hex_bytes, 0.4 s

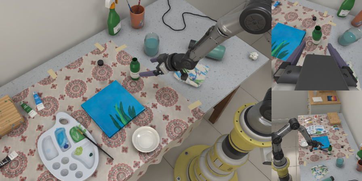R 40 814 630, -60 69 40, 55 0 83, 80. Camera 937, -1 85 53, 100 1 0

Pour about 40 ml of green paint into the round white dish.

816802B128008008001F1
